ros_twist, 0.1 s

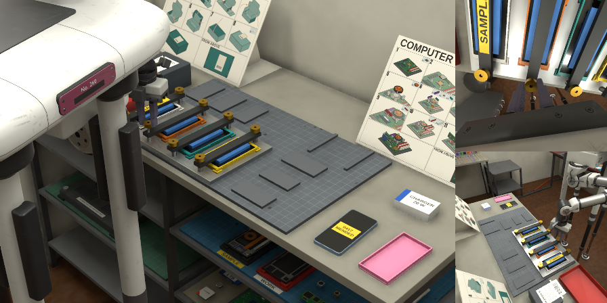R 596 139 933, 0 -1 -100, 13 -99 1, 23. Base. Camera -774 -891 1929, 73 42 -54, 49 -87 -2

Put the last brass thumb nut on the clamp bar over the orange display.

twist: {linear: {x: -0.006, y: 0.000, z: -0.011}, angular: {x: 0.03, y: 0.03, z: 0.04}}
gripper: {position: 0.017}
cmd_vel: {linear: {x: 0.000, y: 0.000}, angular: {z: 0.00}}
